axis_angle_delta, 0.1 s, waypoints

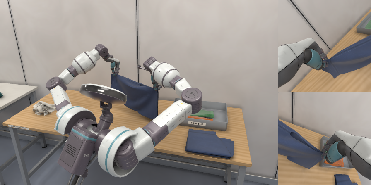R 802 127 1096, 0 0 -100, 100 9 0, 0, tips 22 50 152, 30 70 154, 6 67 153. L 766 542 1136, 0 -1 -100, -100 -9 0, 0, tips 22 -46 154, 31 -67 156, 6 -66 155. Base. Camera -570 -907 1799, 69 61 -40, 66 -75 -2

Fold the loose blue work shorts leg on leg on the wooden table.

right position: -0.7 -0.6 0.1; rotation: -0.12 0.03 -0.99 4.0; thumb: 0.1 1.2 -0.4; index: -0.1 -1.0 -0.3; middle: 0.0 0.0 0.0
left position: 2.2 -0.4 0.1; rotation: -0.03 -0.14 -0.99 3.5; thumb: 0.1 -2.1 -0.7; index: -0.1 1.5 -0.6; middle: 0.0 0.6 -0.4
base: 0.0 0.0 0.0
